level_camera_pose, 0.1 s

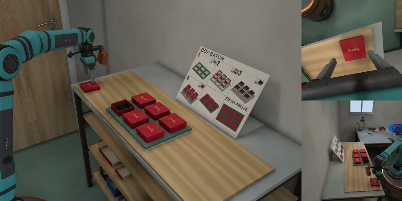R -335 689 1452, 1 100 0, -51 0 86, 98. Camera 780, 0 50 86, 100 0 0
R416672613501600500449500586098

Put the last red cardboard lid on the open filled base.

R415675614500600500449500586098
